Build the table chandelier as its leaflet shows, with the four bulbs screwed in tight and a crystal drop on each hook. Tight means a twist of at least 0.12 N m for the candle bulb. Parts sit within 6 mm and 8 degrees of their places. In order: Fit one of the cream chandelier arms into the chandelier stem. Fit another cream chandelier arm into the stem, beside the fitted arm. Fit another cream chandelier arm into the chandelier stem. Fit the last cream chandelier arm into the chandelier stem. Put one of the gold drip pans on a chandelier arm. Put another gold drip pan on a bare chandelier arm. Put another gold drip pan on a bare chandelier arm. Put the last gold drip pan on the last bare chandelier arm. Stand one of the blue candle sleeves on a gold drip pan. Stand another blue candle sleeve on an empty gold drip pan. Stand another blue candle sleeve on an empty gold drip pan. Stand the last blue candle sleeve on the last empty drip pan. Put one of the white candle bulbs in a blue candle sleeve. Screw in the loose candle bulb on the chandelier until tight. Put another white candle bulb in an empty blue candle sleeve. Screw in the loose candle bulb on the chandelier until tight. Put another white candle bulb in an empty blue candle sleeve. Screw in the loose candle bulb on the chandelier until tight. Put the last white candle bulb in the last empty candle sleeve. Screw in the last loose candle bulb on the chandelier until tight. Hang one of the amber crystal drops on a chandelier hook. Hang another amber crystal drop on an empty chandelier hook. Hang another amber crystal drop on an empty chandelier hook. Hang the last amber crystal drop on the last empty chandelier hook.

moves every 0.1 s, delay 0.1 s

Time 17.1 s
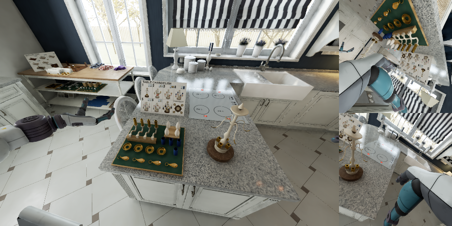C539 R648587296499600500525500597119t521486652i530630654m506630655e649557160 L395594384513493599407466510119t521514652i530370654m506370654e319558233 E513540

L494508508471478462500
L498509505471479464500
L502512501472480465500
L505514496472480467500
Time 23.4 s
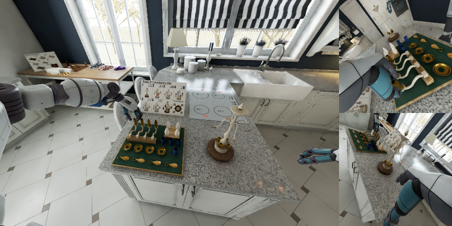C539 R641614292500600500457500590119t521486652i530630654m506630654e647567159 L429646412500600500401500516033t522469653i530415654m506415654e360550327 E513540

hold
hold
hold
Lt500497500i500503500m500503500
Lt500494500i500506500m500506500
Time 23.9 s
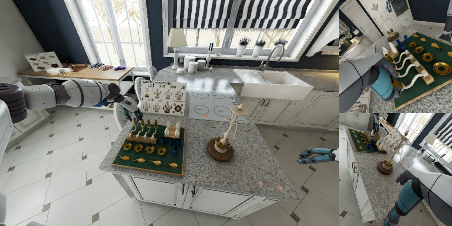C539 R641614292500600500457500590119t521486652i530630654m506630654e647567159 L429646412500600500401500516033t522469653i530416654m506415654e360550327 E513540

Lt500491500i500509500m500509500
Lt500490500i500510500m500511500
Lt500492500i500505500m500505500
Lt500498500i500504500m500501500
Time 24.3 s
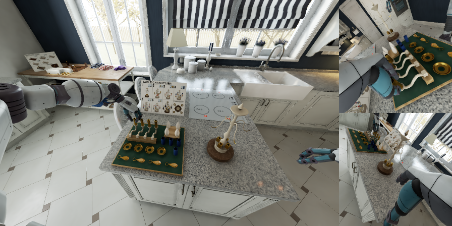C539 R641614292500600500457500590119t521486652i530630654m506630654e647567159 L429646412500600500401500516013t522459653i530425655m506425655e360550327 E513540

Lt500498499i500503499m500501499
Lt501488496i500510497m500506498
Lt502480492i499514494m500508496
Lt501484495i499511496m500506498
L500499500499500500500t501484495i499511496m501507498
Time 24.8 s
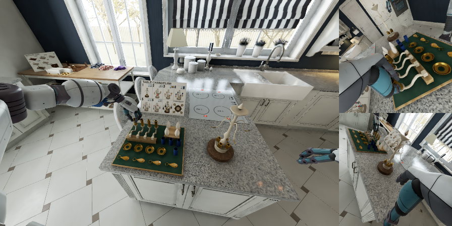C539 R641614292500600500457500590119t521486652i530630654m506630654e647567159 L429646411500600500401500516010t521458652i529428654m505426654e360550327 E513540

L500497500498500501500
L500496500497500501500t502484495
L500494500497500500500
L500490500497500500500
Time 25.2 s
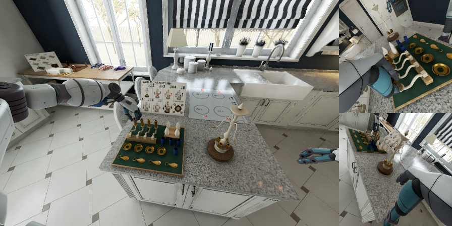C539 R641614292500600500457500590119t521486652i530630654m506630654e647567159 L428645411500600497401500516010t522458652i529428654m506427654e361550328 E513540

L500485500
L500480500
L500479500t501481494i500513496m500507497
L500483500t502479493i500514495m500508497
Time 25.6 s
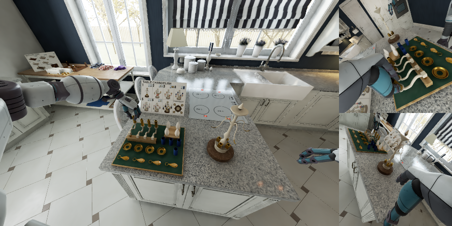C539 R641614292500600500457500590119t521486652i530630654m506630654e647567159 L428637411499600496401500516009t522457652i530428654m505427654e360548327 E513540

L500491500t502476491i500516494m501509496
Lt502477492i499515494
Lt502479492i499513494
Lt502479493i499512495
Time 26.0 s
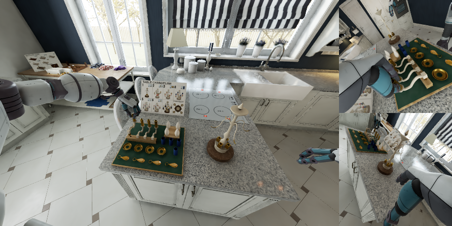C539 R641614292500600500457500590119t521486652i530630654m506630654e647567159 L428636411499600495401500516009t522457652i530430654m506427654e359547327 E513540

L501498499t502480493m500508496
L503489496500498500500e496491496
L507479492500495500500i498511496e490486491
L514467487499490501500m501508497e485481485
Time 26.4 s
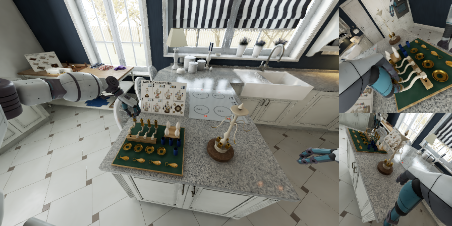C539 R641614292500600500457500590119t521486652i530630654m506630654e647567159 L430631410500600496401500513009t522457652i531429654m505427654e358544325 E513540

L521462481498485502500e483480483
L531459481498481503500e486477484
L540465482498478504500e493477490
L551473486499475503500e500479497
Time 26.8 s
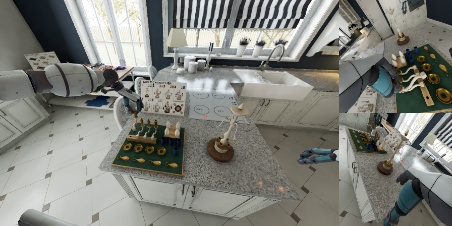C539 R641614292500600500457500590119t521486652i530630654m506630654e647567159 L443615401496600492401495484009t522457652i530429654m505427654e353535320 E513540

L559480489501473500500e505478502
L562488491502474498500t501481494e511476507
L561493493504476496500e516475511
L562496494504481497500e522485518
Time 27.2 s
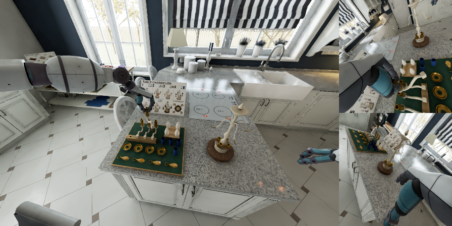C539 R641614292500600500457500590119t521486652i530630654m506630654e647567159 L465611398500600494411497454009t521457653i530429654m505427654e357525322 E513540

L566501494502486498500
L570503496501492499500t502483494i500510496m501508497
L572503498e549486534
L572506497e554489534
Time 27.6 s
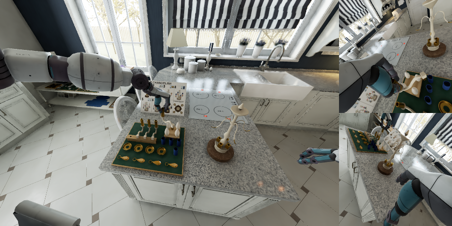C539 R641614292500600500457500590119t521486652i530630654m506630654e647567159 L492611395502600496418499442009t522457653i530429654m505427654e373520334 E513540

L571506497i499510497e556492532
L570507496t501483494e558496530
L569507497e559498527
L570508497e561501524
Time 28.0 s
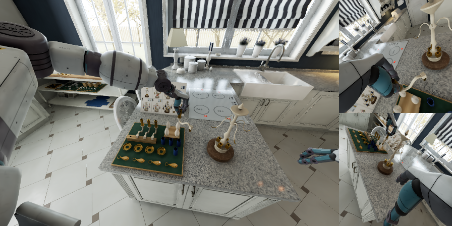C539 R641614292500600500457500590119t521486652i530630654m506630654e647567159 L520614393502600496418499442009t522457652i530429654m505427654e397518345 E513540

L570508497t501485495e562503521
L567507497i499509497m501507497e559505517
L560509497e554507513
L548507497501499499500t501486495e544507509
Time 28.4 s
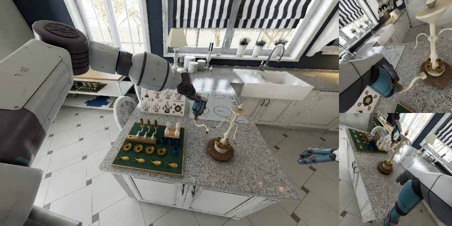C539 R641614292500600500457500590119t521486652i530630654m506630654e647567159 L549617390502600496418499442009t522457653i530429654m505427654e421519352 E513540

L537505497e533506506
L521505498i500508497e520506504
hold
L501499501t501483494i500510496
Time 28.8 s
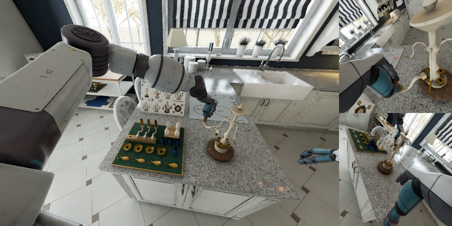C539 R641614292500600500457500590119t521486652i530630654m506630654e647567159 L557618389502600496419500442009t522458652i530429654m505427654e430521353 E513540

Lt501482494m501508496
Li499510496
Lt501481494i499510496
Li499511496
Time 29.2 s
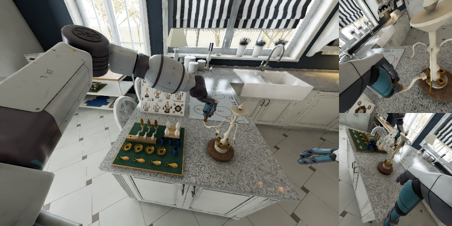C539 R641614292500600500457500590119t521486652i530630654m506630654e647567159 L557618390503600496419500442009t521457652i530430654m505427654e430521353 E513540

Lt501480493m501509496
hold
L501501499t501481494m501508497
L503503497499501498500
L506506495498501496500
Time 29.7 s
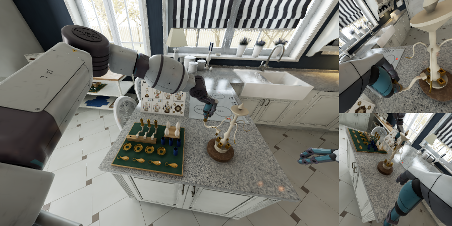C539 R641614292500600500457500590119t521486652i530630654m506630654e647567159 L557619389503600496419500442009t521457653i530430654m505427654e430521353 E513540

L507508495497501496500t501483494i499510496
L507507496497501496500t501484494i499509496
L504504498t501484495i499509497
L501503499
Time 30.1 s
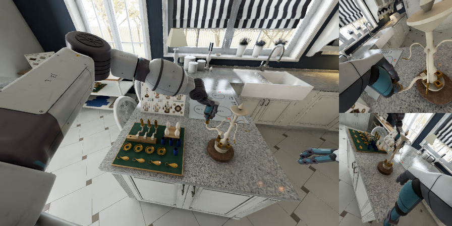C539 R641614292500600500457500590119t521486652i530630654m506630654e647567159 L560621387508599493418502443009t521457652i530429654m505427654e430526354 E513540

L500504499t502482494i499510496
L500505499i499510496
L500505500t501483494
L501504501
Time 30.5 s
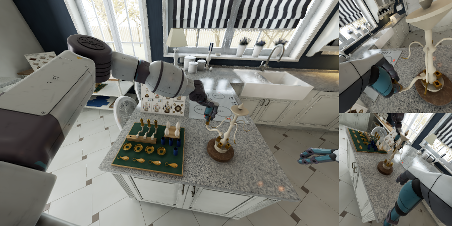C539 R641614292500600500457500590119t521486652i530630654m506630654e647567159 L560623387508599493418502443009t521457653i530429654m505427654e430527354 E513540

L500504500
L500504500
hold
hold
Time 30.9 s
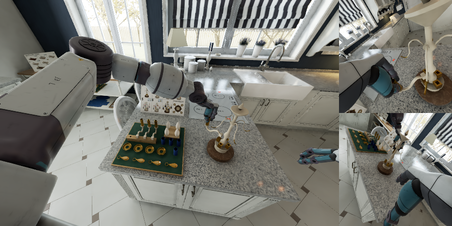C539 R641614292500600500457500590119t521486652i530630654m506630654e647567159 L560625387508599493418503443009t521457653i530429654m505427654e430528355 E513540

hold
L501502498501500501500
L501504497502500502500e506496500
L502505497504500502500e507495500
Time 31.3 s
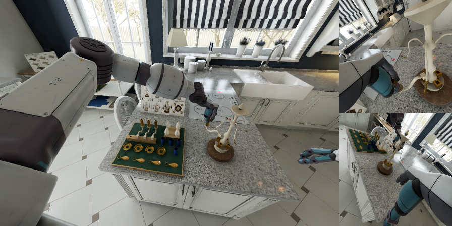C539 R641614292500600500457500590119t521486652i530630654m506630654e647567159 L561626386507600494418502443009t521457653i530429654m505427654e431528354 E513540

L501504499504500502500
L501506498503500502500
L501506499
L500507499
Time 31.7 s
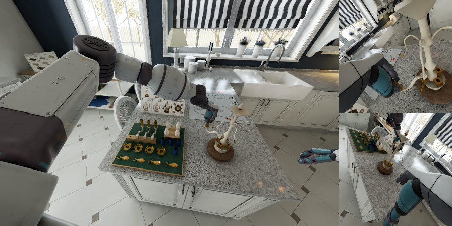C539 R641614292500600500457500590119t521486652i530630654m506630654e647567159 L561628386505600498418503443009t521457652i530429654m505426654e433527355 E513540

L500506500
L500506500
L501505499
hold
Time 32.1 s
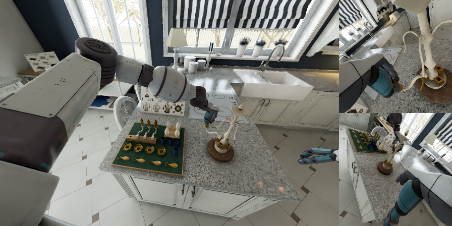C539 R641614292500600500457500590119t521486652i530630654m506630654e647567159 L561630387505600498418503443009t521457652i530430654m505426654e434529355 E513540

L501503498499500500500t502482494m501509496
hold
L501503498499501499500
L501503498
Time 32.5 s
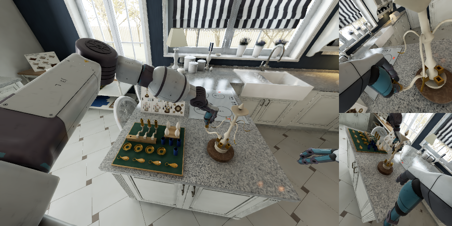C539 R641614292500600500457500590119t521486652i530630654m506630654e647567159 L561630387505600497418503443009t521457652i530430654m505426654e433529355 E513540

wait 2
Lt501490497i500505498m501505498
Lt500501500i500501500m500501500
Li500499500m500499500
hold
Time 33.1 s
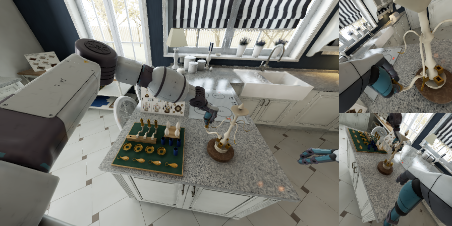C539 R641614292500600500457500590119t521486652i530630654m506630654e647567159 L561631387506600497418503444012t521459653i530429654m505425655e433529355 E513540

Lt500500499i500498500m500499500
Lt500501500i500498500
Lt500505500i500494500m500496499
Lt500510500i500490500m501491499
Lt501510500i500489500m501489499
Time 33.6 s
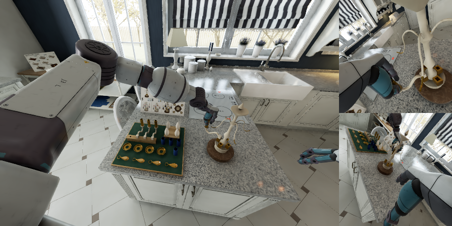C539 R641614292500600500457500590119t521486652i530630654m506630654e647567159 L561631386506600497417503444022t521464652i530423654m505420654e433530355 E513540

Lt501505501i500492501m501494500
hold
Lm500501501
hold
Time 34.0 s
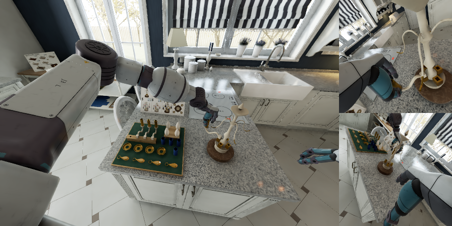C539 R641614292500600500457500590119t521486652i530630654m506630654e647567159 L561631386506600497417503444034t521469653i530415655m506415654e433530355 E513540

Lm500501500
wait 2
L500490500
L500479500e499484497
L499473501
L495477501
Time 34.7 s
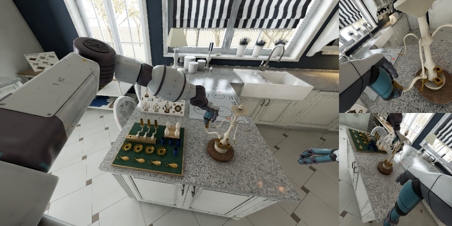C539 R641614292500600500457500590119t521486652i530630654m506630654e647567159 L561624387506600497417503444034t521469653i530415655m506415654e432525354 E513540

L485482502499502501500
L474481506500503501500
L459479511500506501500e461488492
L447480512500508500500e450492490
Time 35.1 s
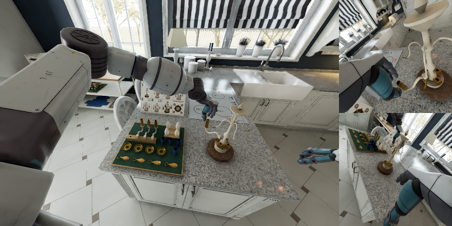C539 R641614292500600500457500590119t521486652i530630654m506630654e646567159 L554617388505600498416503446034t521469653i530415655m506415654e422520352 E513540

L437483513500510500500e441501487
L432489512500512501500e436513485
L429499512500514501500e437524483
L429509512500515501500e441532482
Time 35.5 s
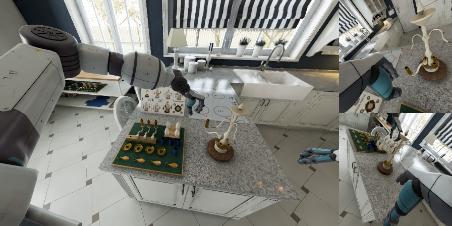C539 R641614292500600500457500590119t521486652i530630654m506630654e647567159 L529611394504600498409503459034t521469653i530415655m506415654e398524347 E513540

L429515512500515501500e446535480
L430517511500515501500e453534480
L430519510500516501500e458532479
L431520510500516501500e465529480
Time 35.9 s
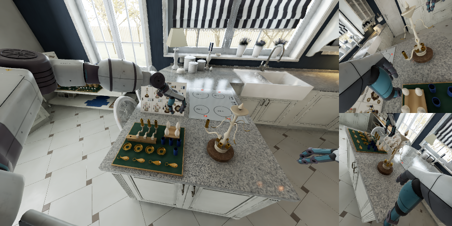C539 R641614292500600500457500590119t521486652i530630654m506630654e647567159 L497618399502600499402502482034t521469653i530415655m506415654e378537339 E513540

L430518511500515501500e470524481
L430519511500515501500e474520482
L430521510500514502500e478518484
L432520511500512502500e482515485
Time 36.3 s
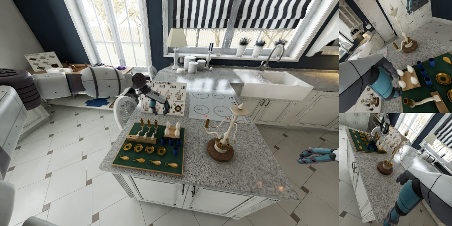C539 R641614292500600500457500590119t521486652i530630654m506630654e647567159 L473625404502600500400502501034t521469653i530415655m506415654e366546332 E513540

L437518510500510501500e486512488
L444517509499509501500e489510490
L455516506499506501500e493508494
L468513505500504501500
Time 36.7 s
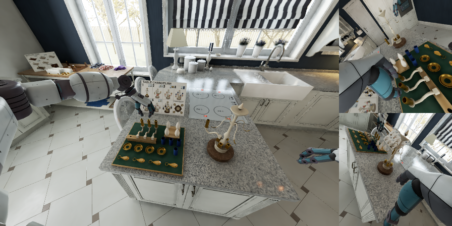C539 R641614292500600500457500590119t521486652i530630654m506630654e647567159 L447632408501600500401501515034t521469653i530415655m506415654e360550327 E513540

L483506504
L494504501
hold
hold
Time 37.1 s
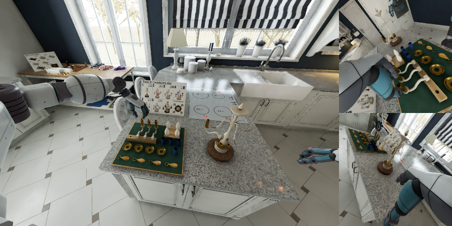C539 R641614292500600500457500590119t521486652i530630654m506630654e647567159 L442634409501600500401501517034t521469653i530415655m506415654e360551327 E513540

L500500500
hold
hold
L500508500
L501516499
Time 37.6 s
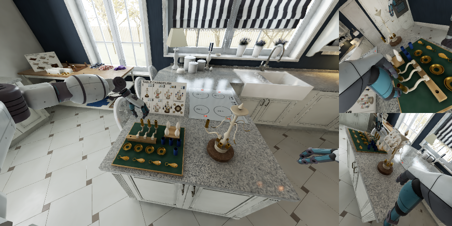C539 R641614292500600500457500590119t521486652i530630654m506630654e647567159 L442635409500600500401500517034t521469653i530415655m506415654e360552327 E513540

L501522499
L500520500
L500519500e503505502
L500518499
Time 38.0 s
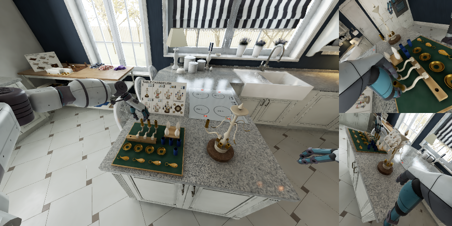C539 R641614292500600500457500590119t521486652i530630654m506630654e647567159 L442643409500600500401500517034t521469653i530415655m506415654e361555328 E513540

L500511500
hold
hold
hold
hold
